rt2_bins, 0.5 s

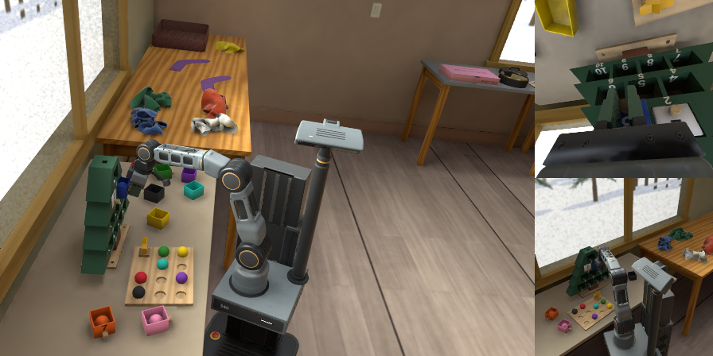R 85 -492 246, 11 -26 -96, 93 38 0, 15. Base. Camera 1379 351 1261, -83 -22 -51, -32 94 13

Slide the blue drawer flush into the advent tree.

0 138 102 133 96 115 131 186 128 128 128
